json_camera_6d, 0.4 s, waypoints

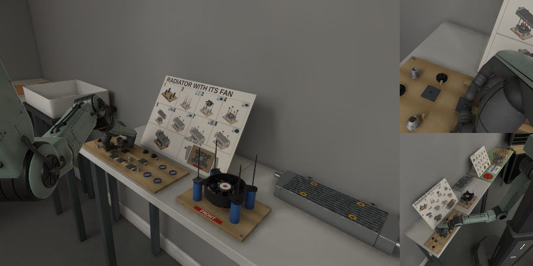R -315 58 961, -28 76 58, 70 -25 67, 8, tips 22 36 128, 24 74 130, 8 52 86, -13 48 76. Base. Camera 445, 4 -92 -39
{"arm": {"position": [-0.315, 0.058, 0.961], "rotation": [-0.656, -0.596, 0.463, 0.701, -0.253, 0.666], "gripper": 0.008, "thumb": [0.022, 0.036, 0.128], "index": [0.024, 0.074, 0.130], "middle": [0.008, 0.052, 0.086], "ring": [-0.013, 0.048, 0.076]}, "base": [0.000, 0.000, 0.000]}

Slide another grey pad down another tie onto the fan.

{"arm": {"position": [-0.314, 0.055, 0.959], "rotation": [-0.656, -0.596, 0.463, 0.701, -0.253, 0.666], "gripper": 0.006, "thumb": [0.022, 0.037, 0.128], "index": [0.024, 0.072, 0.129], "middle": [0.008, 0.052, 0.083], "ring": [-0.013, 0.049, 0.073]}, "base": [0.000, 0.000, 0.000]}
